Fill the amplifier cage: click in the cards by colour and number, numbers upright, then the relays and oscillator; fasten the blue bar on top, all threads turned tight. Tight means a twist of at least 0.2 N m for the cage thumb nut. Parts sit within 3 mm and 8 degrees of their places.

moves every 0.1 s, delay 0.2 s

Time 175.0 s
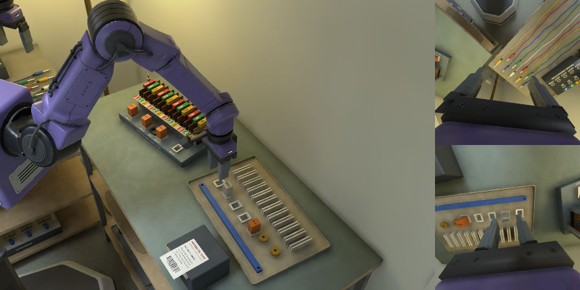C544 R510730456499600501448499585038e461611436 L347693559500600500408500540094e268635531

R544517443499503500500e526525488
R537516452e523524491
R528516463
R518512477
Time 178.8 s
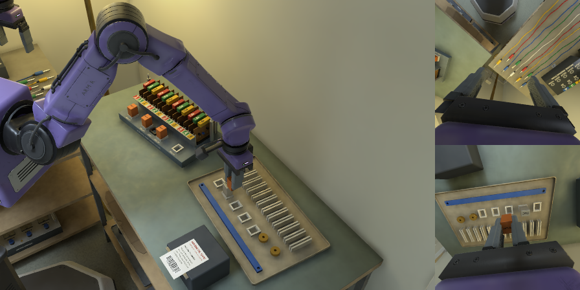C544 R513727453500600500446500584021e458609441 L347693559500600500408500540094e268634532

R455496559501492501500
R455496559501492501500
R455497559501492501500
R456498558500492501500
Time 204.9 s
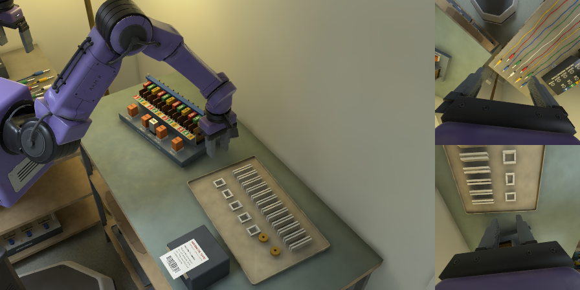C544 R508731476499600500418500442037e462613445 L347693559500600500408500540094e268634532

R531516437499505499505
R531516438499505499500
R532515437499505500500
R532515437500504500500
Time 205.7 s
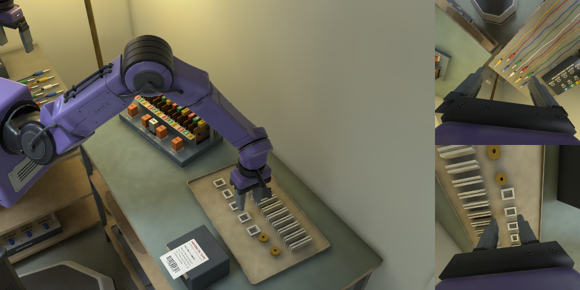C544 R528741437499600501413500451042e475624426 L347693559500600500408500540094e268634532

R514513472
hold
R503504493
hold
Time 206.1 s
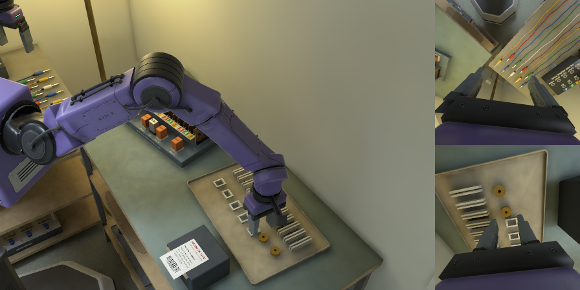C544 R535746424499600501412500452042e478629423 L347693559500600500408500540094e268634532

hold
hold
R500509501500500500494
R501517501
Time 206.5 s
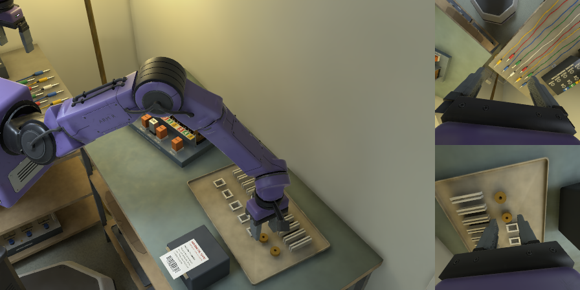C544 R535746423500600500412500452042e478630423 L347693560500600500408500540094e268634532

R501522501
R501521501
R501515501
hold
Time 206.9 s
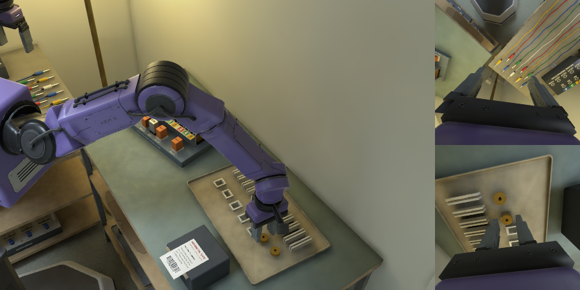C544 R536751423500600500412500452036e481634423 L347693559500600500408500540094e268634532

hold
R500500500499500499476
hold
hold
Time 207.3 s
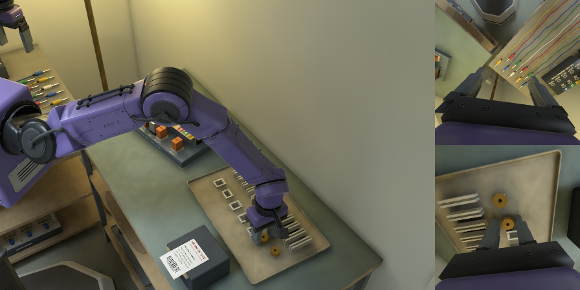C544 R536754423500600500412500452036e481635423 L347693559500600500408500540094e268634532

R499500500500500500500
hold
hold
R499491501
R497481504
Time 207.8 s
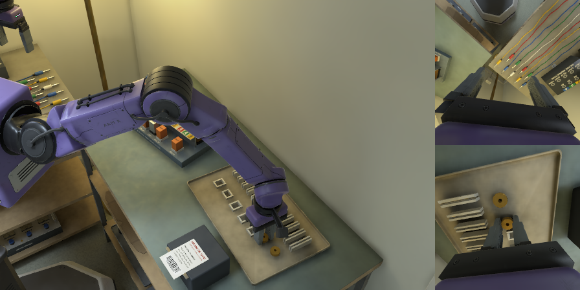C544 R536754423500600500412500452025e481635423 L347693559500600500408500540094e268634532

R491469515
R484463527
R475464540
R470469550
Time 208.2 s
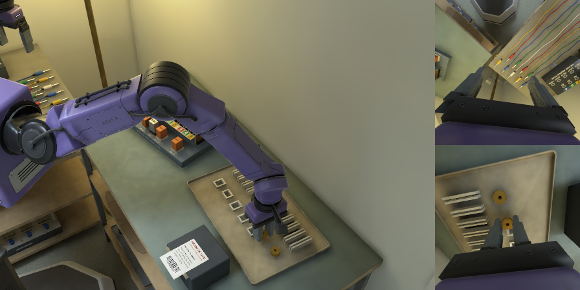C544 R534748426500600500412500452025e478628425 L348693559500600500408500540094e268634532

R465476557
R463482560500498501500
R462486561
R462488562500497501500e477483535
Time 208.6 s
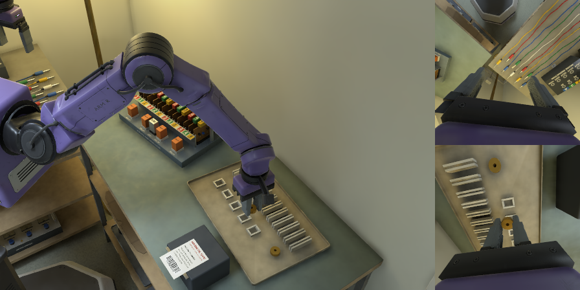C544 R525738441501600500412501452025e470618435 L347693559500600500408500540094e268634532

R462490562501496501500e476486535
R462491562501496501500e475488535
R462491562501495500500e475491532
R462491562500495500500
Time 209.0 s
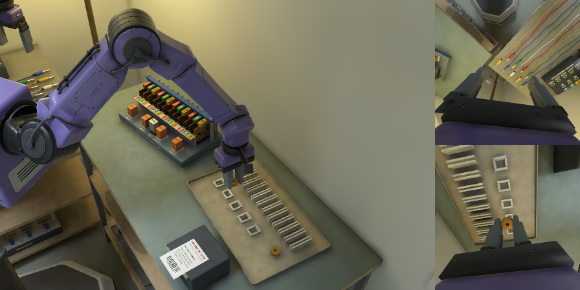C544 R513735461500600500414500449025e462613446 L347693559500600500408500540094e268634532

R461491562500495500500
R461491562500495501500
R462491562500495501500
R462490563501495501500
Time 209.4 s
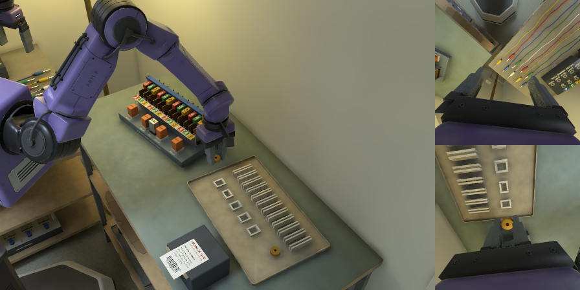C544 R501732480501600499417500445025e454611456 L347693559500600500408500540094e268634532

R462490563501495500500
R462490562501495500500
R462490562500495500500
R462491562500495501500e474508528
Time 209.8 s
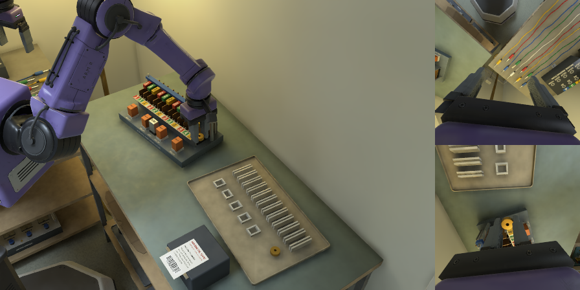C544 R489729500500600500420500440025e445611464 L347693559500600500408500540094e268634532

R462491562500495501500
R462491562500495500500
R462491562501496500500
R462491562501496500500
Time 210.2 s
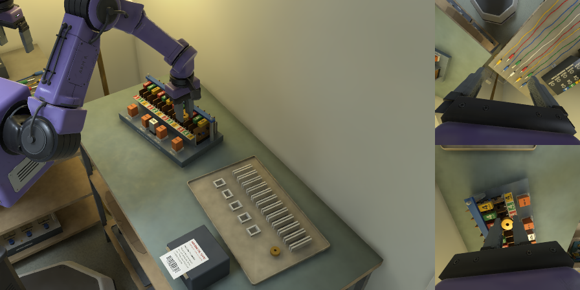C544 R477726520500600499423499436025e437614473 L347693559500600500408500540094e268634532

R462491562501496500500
R462490562501496500500
R462491562500496500500
R462491562500497501500
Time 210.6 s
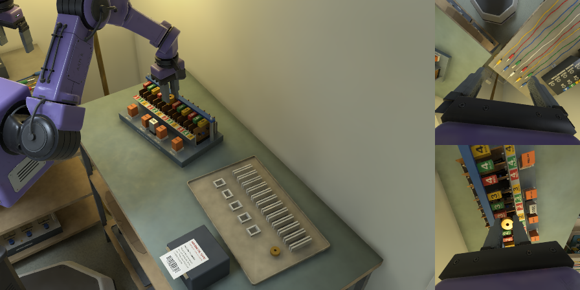C544 R465723539500600499426500432025e431620481 L347693559500600500408500540094e268634532

R463492560
R465493556
R471497546501499500500
R478501534
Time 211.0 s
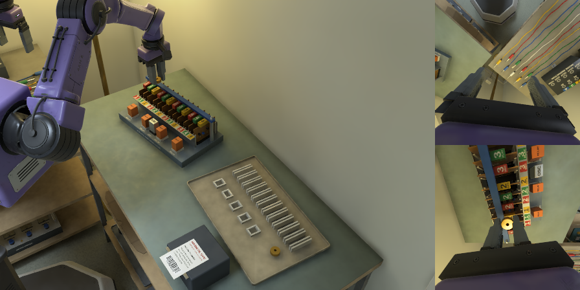C544 R453720559500600499428499430025e427630489 L347693560500600500408500540094e268634532

R487503520
R494502510e503509504
hold
hold
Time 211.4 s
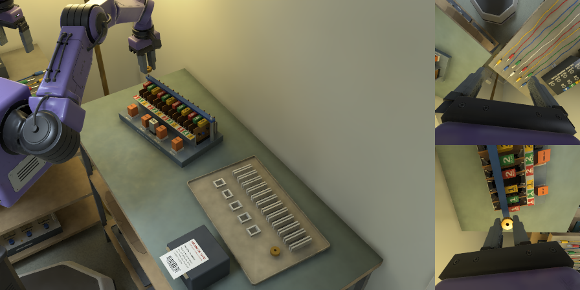C544 R446720569500600499429500430025e426637493 L347693560500600500408500540094e268634532

hold
hold
R501504500
R501508499
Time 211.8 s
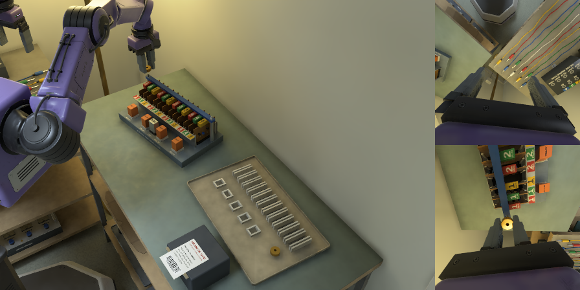C544 R446720570500600500429500430025e427637493 L347693559500600500408500540094e268634532

R502511499
R501510499
R501509500
R500508500
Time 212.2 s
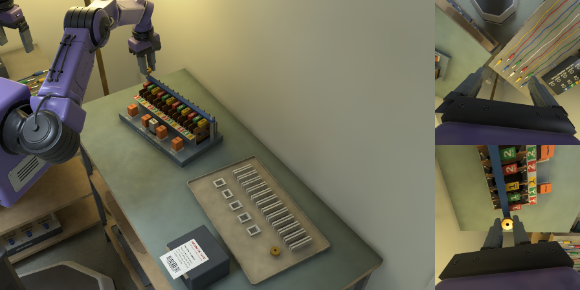C544 R446723570500600500429500430025e428638494 L347693559500600500408500540094e268634532

hold
hold
hold
R500500500
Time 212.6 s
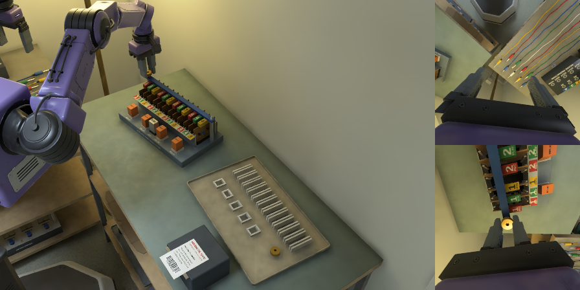C544 R446725570500600500429500430025e428639494 L347693559500600500408500540094e268634532

hold
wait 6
R500500500500504500505
R501501500500523500500
R501502500500544500500e498501501
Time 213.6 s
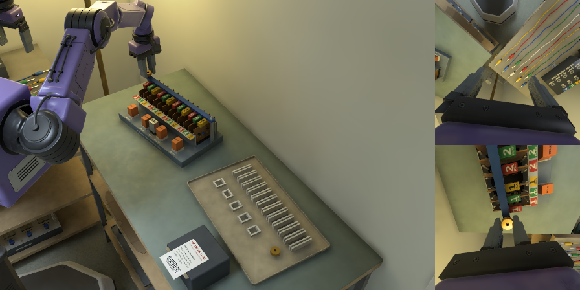C544 R446725570500600500429500430025e428639494 L347693559500600500408500540094e268634532

R501502500500561500500
R501502500500569500500e499501501
R501502500500572500500
R501502500500573500500e501501500
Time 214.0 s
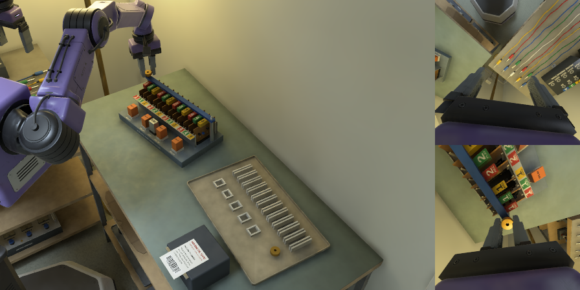C544 R446725570500600500403500478025e426639494 L347693559500600500408500540094e268633532

R501502500500573500500e502501500
R501502500500573500500
R501502500500573500500e501500500
R501502500500574500500
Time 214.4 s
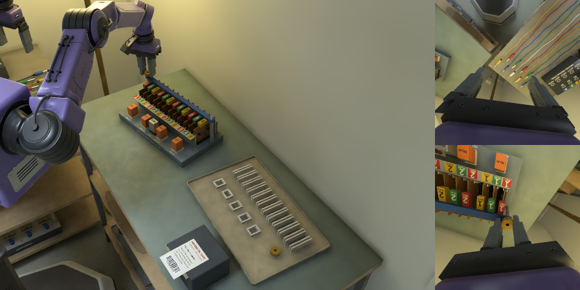C544 R446725570500600500416500554025e426639494 L347693559500600500408500540094e268634532

R501502500500574500500e502500500
R501502500500574500500
R501502500500573500500e503501501
R501502500500573500500
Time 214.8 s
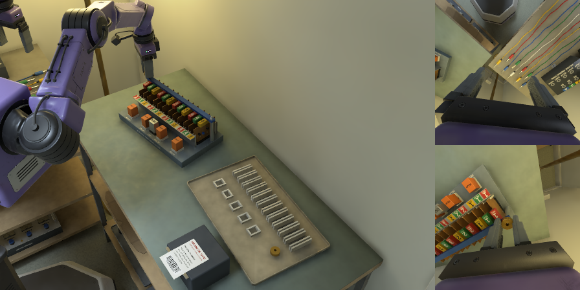C544 R446725570500600500480500598025e426639494 L347693559500600500408500540094e268634532

R501502500500573500500e502500500
R501502500500570500500
R501502500500551500500
R501502500500530500500
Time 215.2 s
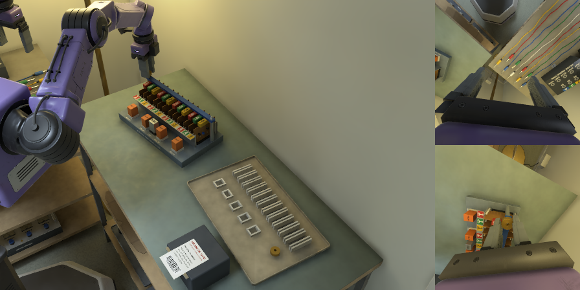C544 R446725570500600500556500583025e426639494 L347693559500600500408500540094e268633532

hold
hold
hold
hold
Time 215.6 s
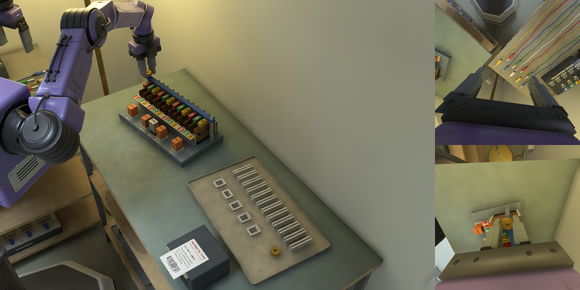C544 R446725570500600500575500566025e425639494 L347693559500600500408500540094e268633532

R501500500
hold
hold
hold
R500500500500500500500
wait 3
R501501500499477500510
R501502500499453500508
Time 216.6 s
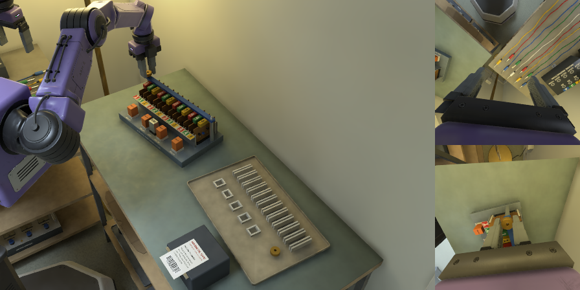C544 R446725570500600500576500565025e425639494 L347693559500600500408500540094e268633532

R501502500500434500500
R500501500500427500500
R500500500500426500500
R500500500500425500500
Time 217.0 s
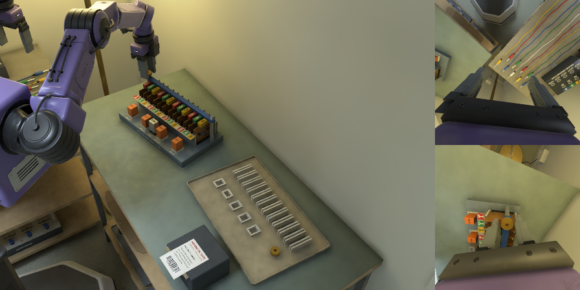C544 R446726570500600500528500596033e428639494 L347693560500600500408500540094e268633532

R500500500500424500500
R500500500500424500500
R500500500500424500500
R500500500500425500500
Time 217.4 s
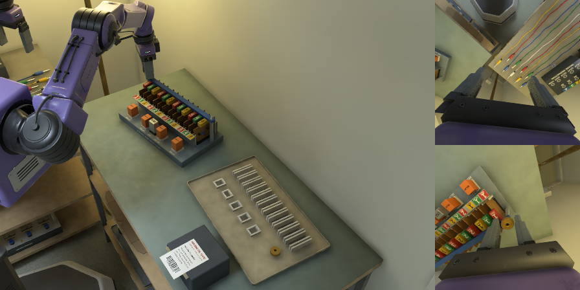C544 R446726570500600500448500585033e433639493 L347693559500600500408500540094e268633532

R500500500500425500500
R500500500500424500500
R500500500500424500500
R500500500500424500500
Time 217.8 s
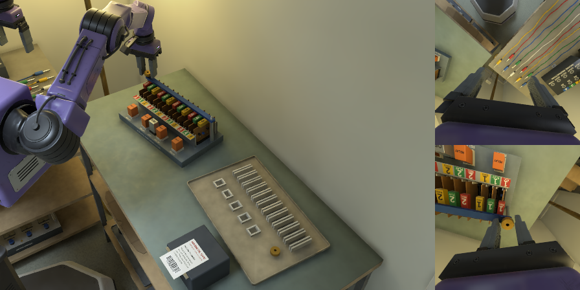C544 R446726570500600500402500520033e437640492 L347693559500600500408500540094e268633532

R500499500500425500500
R500499500500425500500
R500500499500424500500e516508496
R500500500500424500500
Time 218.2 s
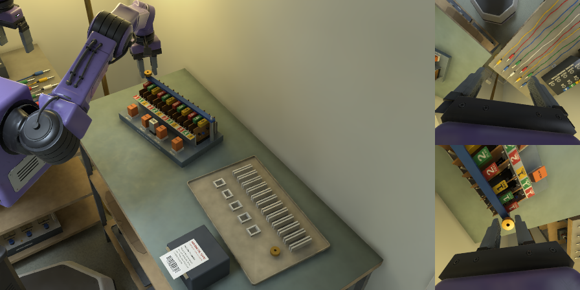C544 R446725570500600500419500441033e442642491 L347693559500600500408500540094e268633532

R500500500500424500500
R500500500500424500500
R500500500500425500500
R500500500500425500500
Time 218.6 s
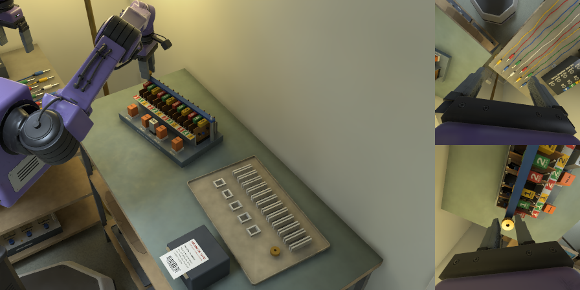C544 R446725570500600500489500401033e446645490 L347693559500600500408500540094e268634532

R500500500500425500500e514513495
R500500500501424500500
R501500500501424500500
R501500500501424500500
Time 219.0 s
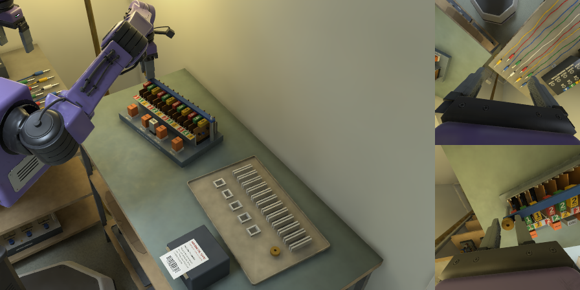C544 R446726570500600499566500425033e450649489 L347693559500600500408500540094e268634532

R500500500500424500500
R500500500500432500488
R500500500500470500500
R500500500500515500500
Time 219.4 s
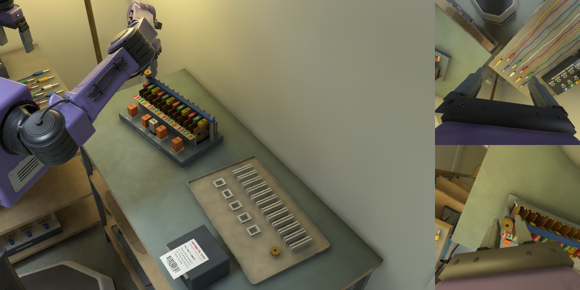C544 R446726570500600500600500497031e453652488 L347693559500600500408500540094e268634532

R501500500500551500500
R501500500500568500500e493491502
R501500500500574500494
R500500500500575500500
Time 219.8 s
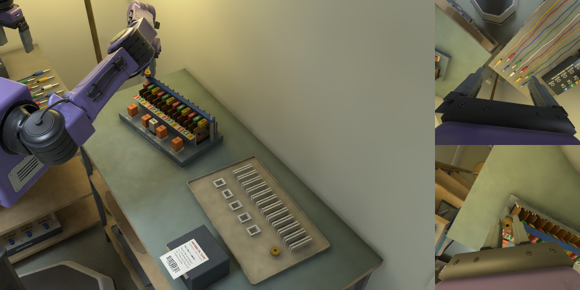C544 R446726570500600500594500467025e452650489 L347693559500600500408500540094e268634532

R500500500500576500500
R500500500500576500500
R500500500500576500500
R500500500500576500500e489491503
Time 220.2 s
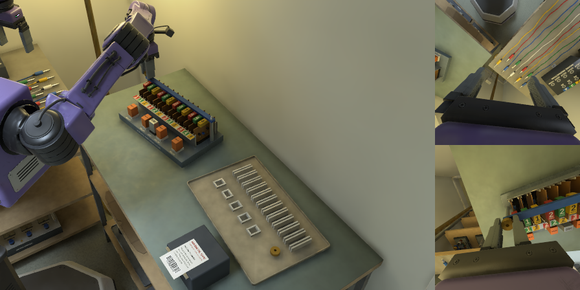C544 R446726570500600500540500408025e449647489 L347693559500600500408500540094e268634532

R500500500500576500500
R500500500500576500500
R500500500500575500500
R500500501500575500500
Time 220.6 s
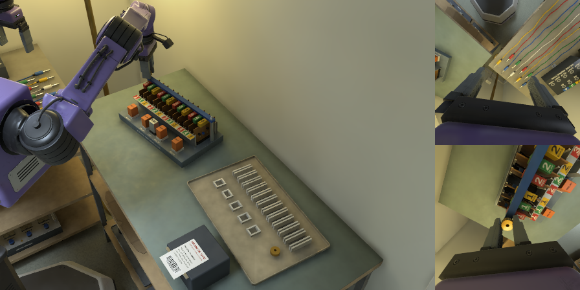C544 R446726570500600500459500409025e445644490 L347693559500600500408500540094e268634532

R500500501500576500500
R500500501500576500500
R501500501500576500500
R501500501500576500500e488497503
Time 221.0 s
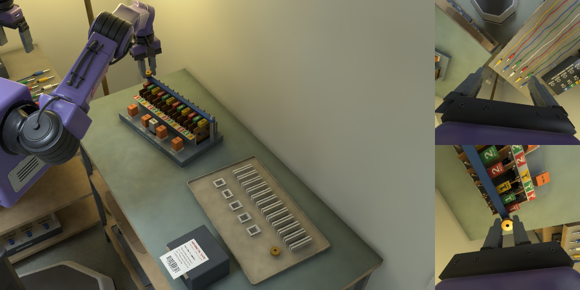C544 R446726569500600500405500468025e440641491 L347693559500600500408500540094e268634532

R501500501500576500500
R501500501500576500500
R501500501500576500500
R501500501500576500500
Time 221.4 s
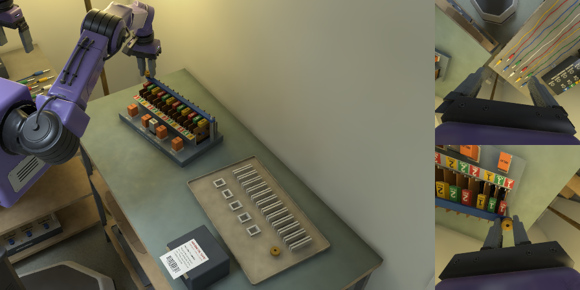C544 R446726569500600500413500549025e436640492 L347693559500600500408500540094e268634532

R501500501500575500500
R501500501500575500500
R501500501500575500500
R501500501500576499500
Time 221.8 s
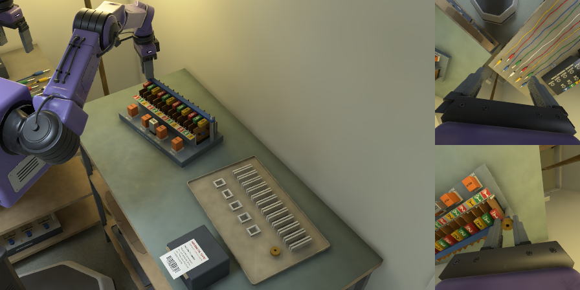C544 R446726570499600500476500597025e431640493 L347693559500600500408500540094e268634532

R501500500500576499500
R501500500500572499500
R501500500500553500500
hold
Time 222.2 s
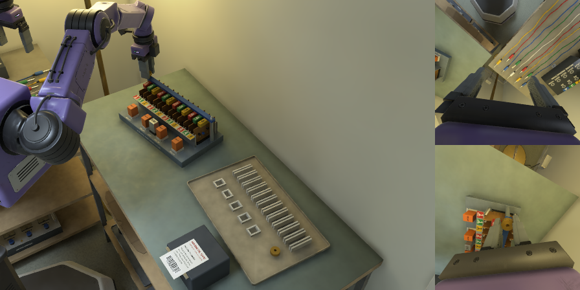C544 R446726570500600500555500583025e426640494 L347693559500600500408500540094e268634532

hold
R501500500500504500500
hold
hold
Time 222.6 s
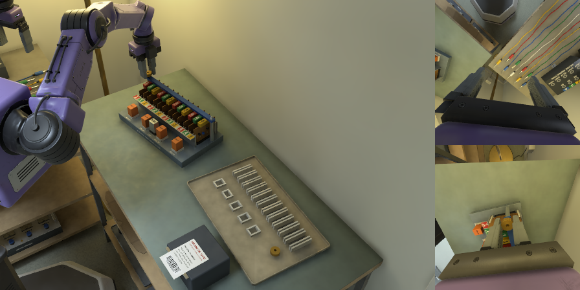C544 R446726570500600500575500566025e425640494 L347693559500600500408500540094e268634532

hold
R501500500500477500510
R501500500500454500508
R501500500500435500500
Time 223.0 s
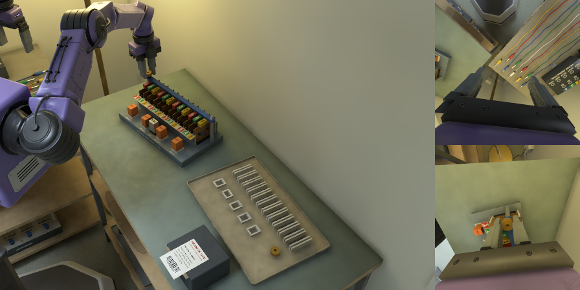C544 R446726570500600500573500569034e425640494 L347693559500600500408500540094e268634532

R500500500500427500500
R500500499500425500500
R500500499500424500500
R500500500500424500500
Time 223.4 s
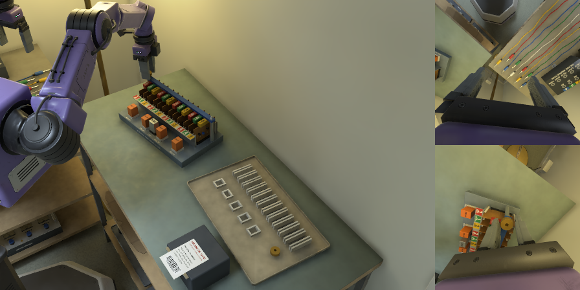C544 R446726570500600500508500600033e429640494 L347693559500600500408500540094e268634532

R500500500500424500500
R500500500500424500500
R500500500500425500500
R500500500500425500500
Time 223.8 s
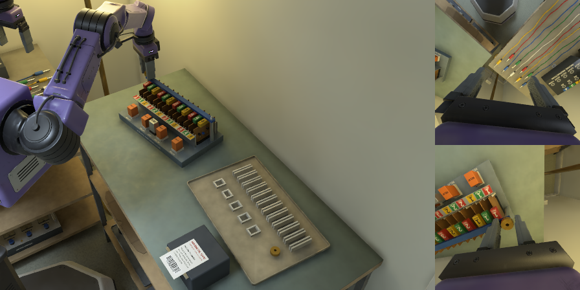C544 R446726570500600500432500573033e434640493 L347693559500600500408500540094e268634532

R500500500500425500500
R500500500500424500500e517504495
R500499500500424500500
R500499500500424500500
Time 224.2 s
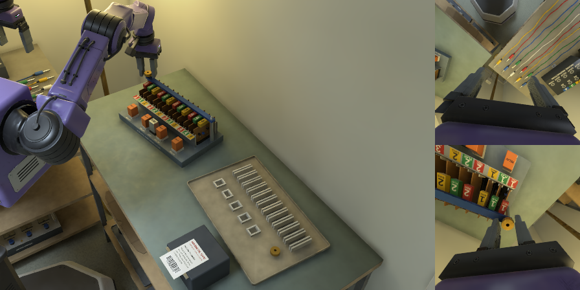C544 R446726570500600500400500499033e438641492 L347693559500600500408500540094e268634532

R500500499500424500500
R500500500500424500500
R500500500500425500500
R500500500500425500500
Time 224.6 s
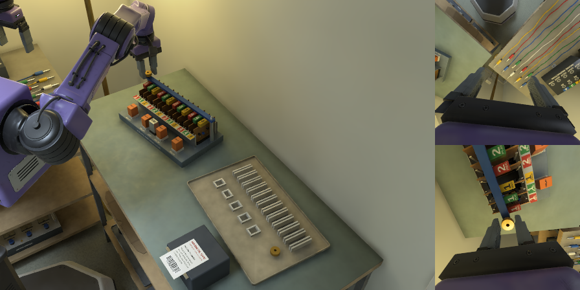C544 R446726570500600500433500425033e443643491 L347693559500600500408500540094e268633532

R500500500500425500500
R500500500500424500500e515511496
R500500500500424500500
R501500500500424501500
